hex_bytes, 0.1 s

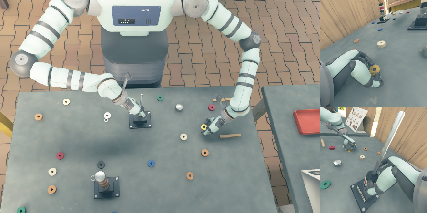R 19 1022 470, 38 88 27, 58 0 -81, 19, tips 14 17 91, 14 60 92, 5 38 53. L 313 1145 447, -43 88 20, 42 0 91, 16, tips 16 -19 90, 15 -58 91, 5 -37 60. Base. Camera 1142, 9 90 43, 100 -10 0

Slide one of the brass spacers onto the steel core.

77F80178C7F6801819AF27F37C58017F583E80080080080E80B7FE7EF800800800FC18008008008008008008007FF7F3800800800
